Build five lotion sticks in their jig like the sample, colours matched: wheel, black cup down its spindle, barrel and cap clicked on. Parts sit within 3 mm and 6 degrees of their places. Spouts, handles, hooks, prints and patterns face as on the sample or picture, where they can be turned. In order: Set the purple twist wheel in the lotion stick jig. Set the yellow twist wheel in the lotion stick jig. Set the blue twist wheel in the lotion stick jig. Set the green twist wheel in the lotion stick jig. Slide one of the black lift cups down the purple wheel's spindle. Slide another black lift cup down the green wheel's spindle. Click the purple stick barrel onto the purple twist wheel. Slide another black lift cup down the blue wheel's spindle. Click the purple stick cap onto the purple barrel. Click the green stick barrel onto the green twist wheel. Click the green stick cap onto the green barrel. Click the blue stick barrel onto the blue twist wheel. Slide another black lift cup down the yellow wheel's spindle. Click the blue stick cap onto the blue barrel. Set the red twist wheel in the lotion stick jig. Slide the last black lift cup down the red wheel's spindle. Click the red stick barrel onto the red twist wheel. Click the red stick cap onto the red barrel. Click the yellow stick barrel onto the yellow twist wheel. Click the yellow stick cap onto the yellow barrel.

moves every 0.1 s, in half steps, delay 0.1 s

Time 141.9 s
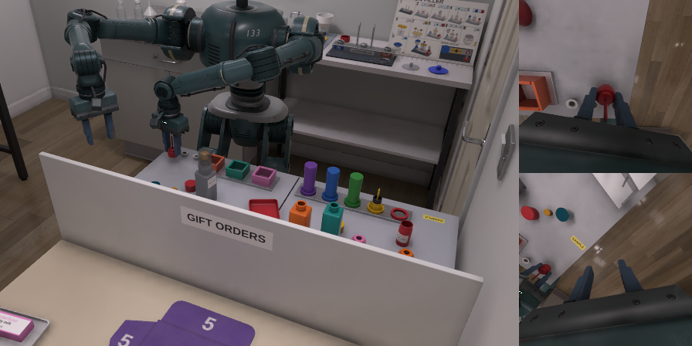C533 R397660522500600500422500438045e372604592 L439689561500600500415500553031e509608547

L562426475
L579440469
L589456465
L596470463
L600480462e599478495
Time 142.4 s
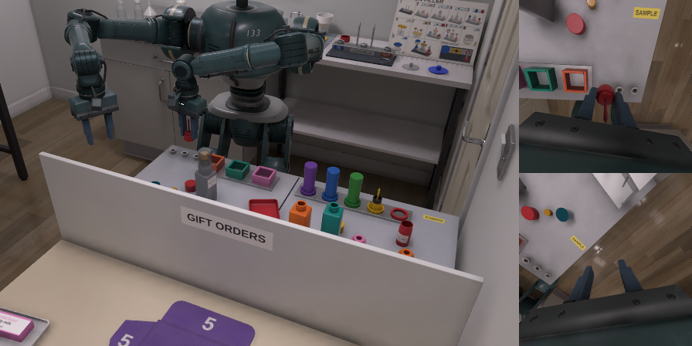C533 R397660522500600500422500438045e372604592 L455674555500600500415500553031e526599542

L600488459
L600494459
L602496461
L600496459
L600494459
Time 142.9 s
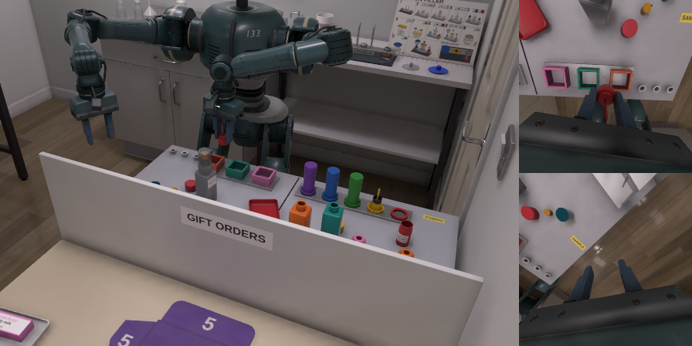C533 R397660521500600500422500438045e372604592 L485670544500600500415500553031e560597543

L602494461
L600496459e590506537
L600496459
L600494459
L600494462499498499500
